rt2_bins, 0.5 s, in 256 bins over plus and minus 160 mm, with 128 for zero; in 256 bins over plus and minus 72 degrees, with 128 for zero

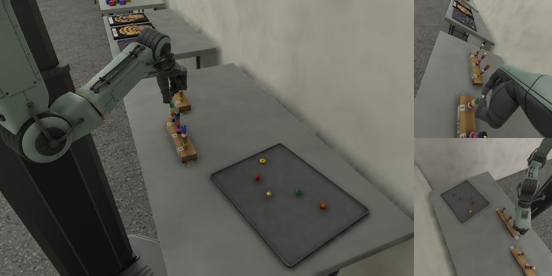R -60 410 124, 0 0 -100, -55 83 0, 2, tips 23 40 128, 24 69 130, 8 53 78, -13 50 69. Base. Camera 635 -65 594, -59 53 -61, 69 73 -3

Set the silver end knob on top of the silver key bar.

0 128 128 121 128 128 128 255 128 128 128 128 128 128 128 128 128 128 128 128 128 128 128
